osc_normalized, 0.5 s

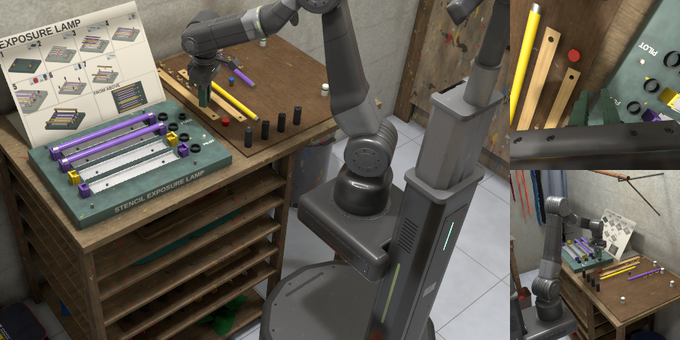R 498 200 101, 0 1 -100, -53 85 0, 17. Base. Camera -714 1057 1135, 57 -50 -65, -62 -78 5

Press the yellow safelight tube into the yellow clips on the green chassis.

[-0.035, -0.585, -0.044, 0.001, -0.004, -0.553, 0.70, 0.000, 0.000, 0.000]
